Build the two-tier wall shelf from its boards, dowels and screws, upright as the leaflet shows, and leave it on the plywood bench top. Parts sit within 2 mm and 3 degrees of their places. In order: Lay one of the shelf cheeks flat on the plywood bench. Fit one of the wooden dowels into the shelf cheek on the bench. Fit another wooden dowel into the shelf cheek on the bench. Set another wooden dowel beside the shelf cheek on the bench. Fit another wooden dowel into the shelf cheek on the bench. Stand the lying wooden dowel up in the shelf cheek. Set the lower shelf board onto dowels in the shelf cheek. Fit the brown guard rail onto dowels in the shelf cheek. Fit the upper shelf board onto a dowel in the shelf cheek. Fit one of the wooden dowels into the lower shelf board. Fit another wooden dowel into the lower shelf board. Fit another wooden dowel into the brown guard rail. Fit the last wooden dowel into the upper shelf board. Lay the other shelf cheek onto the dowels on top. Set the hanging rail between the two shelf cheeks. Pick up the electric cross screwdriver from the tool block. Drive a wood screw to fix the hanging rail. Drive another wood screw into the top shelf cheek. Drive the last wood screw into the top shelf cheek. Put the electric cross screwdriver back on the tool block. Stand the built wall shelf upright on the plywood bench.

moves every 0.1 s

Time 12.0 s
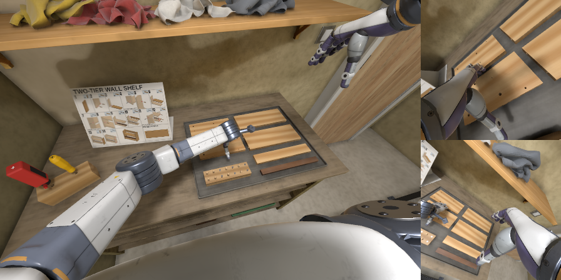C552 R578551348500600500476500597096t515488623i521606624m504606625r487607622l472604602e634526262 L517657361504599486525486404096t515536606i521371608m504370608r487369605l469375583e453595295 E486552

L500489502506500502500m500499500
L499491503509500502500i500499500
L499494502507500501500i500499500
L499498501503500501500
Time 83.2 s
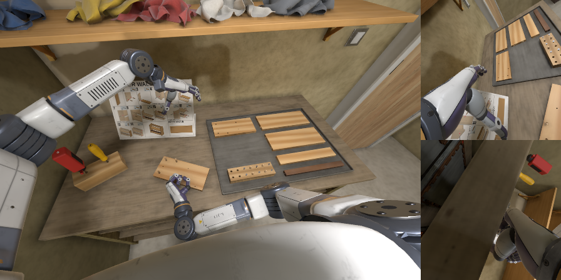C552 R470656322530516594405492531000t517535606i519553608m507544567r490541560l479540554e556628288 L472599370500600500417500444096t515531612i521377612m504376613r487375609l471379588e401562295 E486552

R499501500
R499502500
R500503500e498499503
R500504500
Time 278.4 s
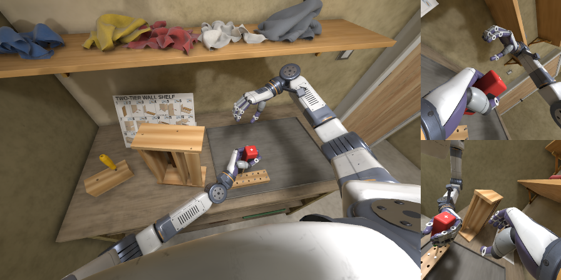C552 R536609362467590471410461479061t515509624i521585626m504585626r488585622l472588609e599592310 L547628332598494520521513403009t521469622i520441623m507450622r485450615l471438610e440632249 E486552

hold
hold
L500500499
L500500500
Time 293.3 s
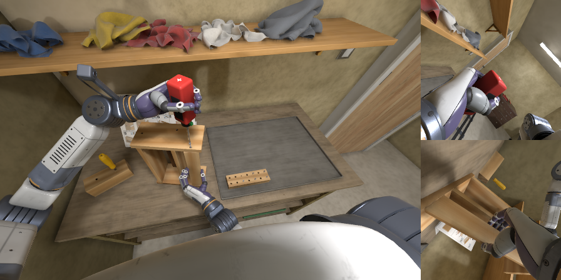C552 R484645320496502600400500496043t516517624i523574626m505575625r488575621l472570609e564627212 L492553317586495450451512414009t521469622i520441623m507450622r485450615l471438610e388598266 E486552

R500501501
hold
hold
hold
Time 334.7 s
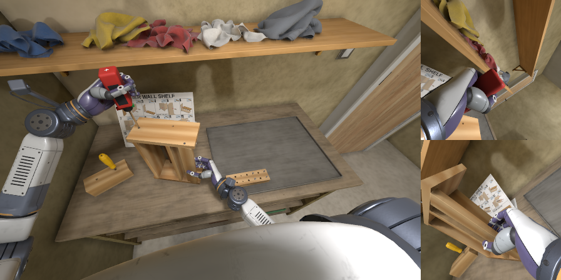C552 R480643326401508513513500599030t515525625i521570625m504569625r487570622l472572609e576632233 L446559343599488500502511401000t519460619i521447620m506457618r489458611l473439610e384606247 E486552

Rt500505500i500495500m500495500r500494500l500495500
Rt500505500i500495500m500495500r500494500l500495500
Rt500505500i500495500m500495500r500494500l500495500
R499501500t500505500i500495500m500495500r500494499l500495500
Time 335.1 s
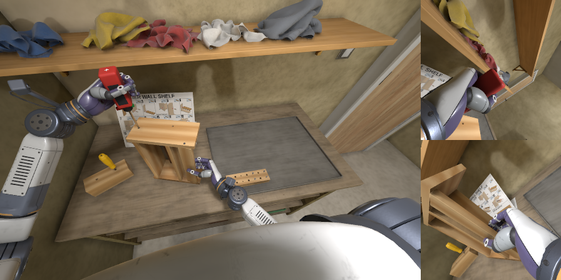C552 R479643326401508513513501599018t515531625i521564625m504563625r487563622l472566609e578632235 L446559343599488500502511401000t519460619i521447620m506457618r489458611l473439610e384606247 E486552

Rt500505500i500495500m500495500r500494499l500495500
Rt500506500i500495500m500494500r500499500l500495500
Rt501512496i499494498m501497498r500498499l500494500
Rt504535483i499483492m501491495r501495498
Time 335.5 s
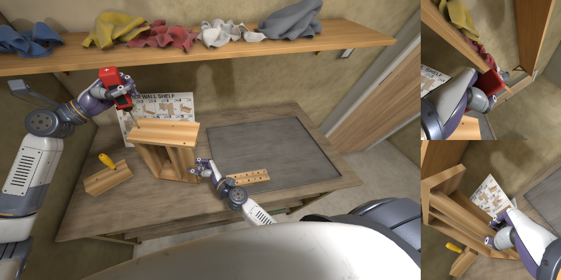C552 R480643326401508513513501599012t515533625i521560626m504560626r487560622l472559609e578632235 L446559343599488500502511401000t519460619i521447620m506457618r489458611l473439610e384606247 E486552

Rt508551466i498473486m501485492r501492497
Rt509554459i498470483m501483491r501491497l501496499
Ri498469483m501482491l502495499
Rt509553460
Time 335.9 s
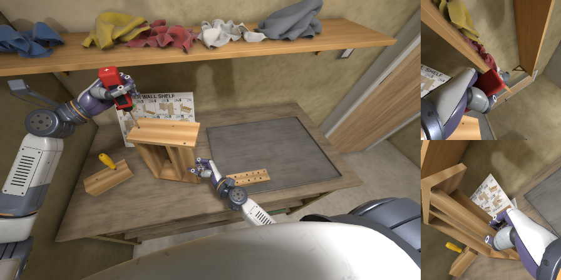C552 R479643325401509513513500599009t516535624i522559625m506560625r487560622l472559610e578632235 L446559343599488500502511401000t519460619i521447620m506457618r489458611l473439610e384606247 E486552

hold
R500501501499499500500l501495498
R500501501499497500500
R500501502499496500500
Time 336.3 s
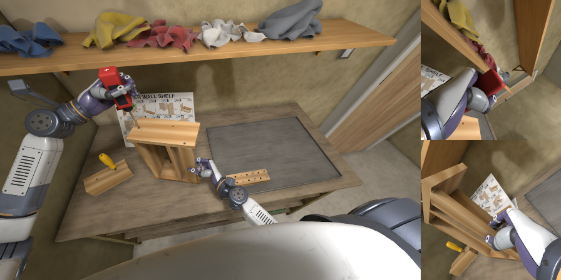C552 R479643326401509511512500599009t515535624i521559625m506560625r487560622l472558609e579632236 L446559343599488500502511401000t519460619i521447620m506457618r489458611l473439610e384607247 E486552

R500501502499495500500e509499512
R500501501499495500500e509499511
R500501501499495501500e508499511
R500501501499495501500l503497499e508499511
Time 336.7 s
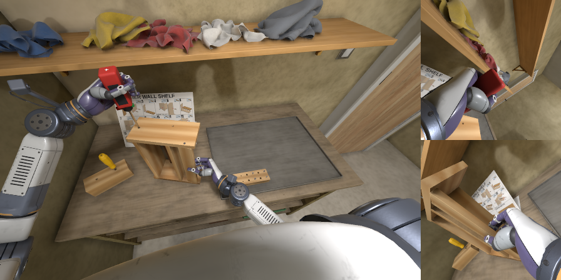C552 R479643326401509505505500600009t516535624i521559625m506559625r487559621l472557609e581632239 L446558343599488500502511401000t519460619i521447620m506457618r489458611l473439610e384606247 E486552

R500501502499494500500e508499511
R500500501499495500500
R500500501499496500500l501499500
R500501501499497500500
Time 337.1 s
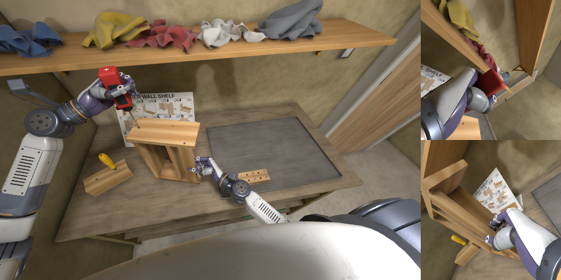C552 R480643326400509500500500600009t516535624i521559625m506559625r487559621l474556609e582632241 L446558343599488500502511401000t519460619i521447620m506457618r489458611l473439610e384606247 E486552

R500501501499497500500
hold
hold
Rt509554459i499470484m499483492l499499500
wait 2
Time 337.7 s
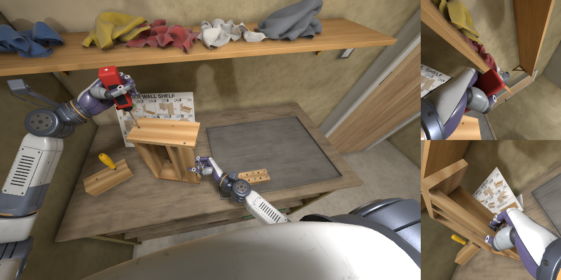C552 R480643326400509500500499600009t516535624i521559625m506559625r487558621l473556609e582631242 L446558343599488500502511401000t519460619i521447620m506457618r489458611l473439610e384606247 E486552

Rl500498499
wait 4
R500501500
hold
hold
R500501500499495500500
R501501501499492500500
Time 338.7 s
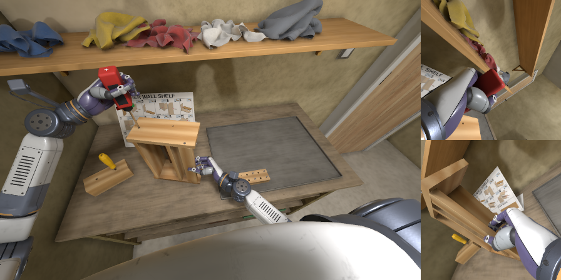C552 R480643326400509497497499600010t516535624i521559625m506560625r487558621l473556608e582632242 L446558343599488500502511401000t519460619i521447620m506457618r489458611l473439610e384606247 E486552

R500501501499491500500
R500501501498491500500
R500501501498491500500
R500501501499491500500
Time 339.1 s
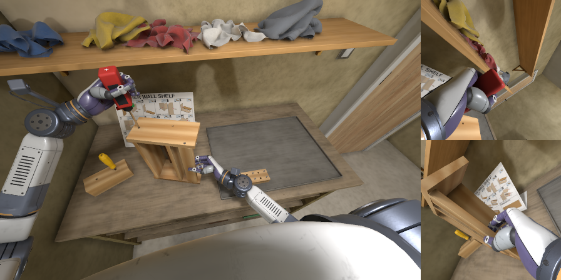C552 R480643326401509490490500599010t516534624i521559625m506560625r487558621l473555608e584631246 L446558343599488500502511401000t519460619i521447620m506457618r489458611l473439610e384606247 E486552

hold
R499501501499494500500
hold
hold
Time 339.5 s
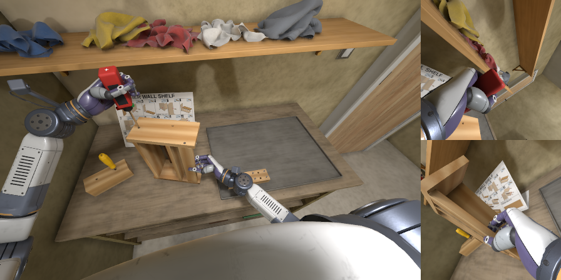C552 R480643326401509487487499599011t516534624i521559625m506560625r487558621l472555608e584631247 L446558343599488500502511401000t519460619i521447620m506457618r489458611l473439610e384606247 E486552

R499501500
hold
Rl499500500
hold
hold
Rl501499500
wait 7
R499501500498494500500
R499501501498493500500
R499501501499493500500
